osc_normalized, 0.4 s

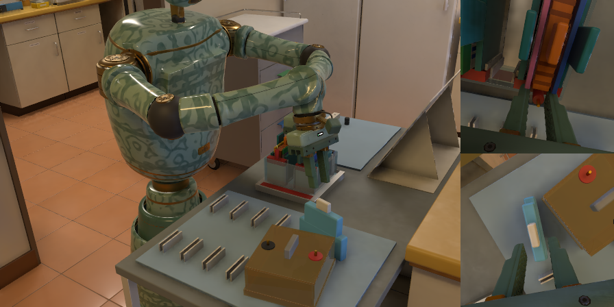R 637 -200 189, 23 -7 -97, -28 -96 1, 27. L 504 -1 120, 1 0 -100, 100 -1 1, 19. Base. Camera 1043 -1094 725, -53 73 -43, 82 57 -5

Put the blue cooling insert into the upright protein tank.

[0.042, 0.010, -0.135, 0.000, 0.000, 0.000, 0.51, -0.004, 0.002, 0.156, -0.010, 0.007, 0.000, 0.54, 0.000, 0.000, 0.000]
